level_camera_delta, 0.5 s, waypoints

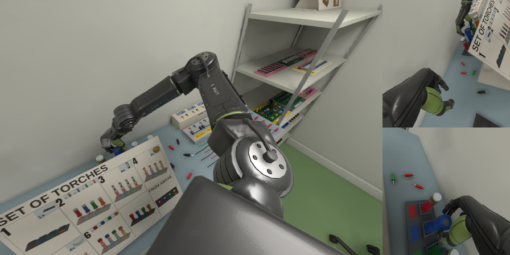R -319 494 366, 1 100 0, -98 1 19, 43, tips 15 18 124, 24 76 126, 6 75 125, -10 40 66, -22 39 60. L -557 390 25, 0 100 0, -2 0 -100, 13, tips 15 -27 124, 15 -66 125, 7 -44 74, -10 -40 66, -21 -39 60. Base. Head -59 44. Camera 622, 0 70 72, 100 0 0

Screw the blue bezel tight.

R500500500500500500480t501515498i499488499m500491499r500500498l501500499 L500500500500500500499t500500500i499500500m500500500r500500500l500500500 B500500500 E501500
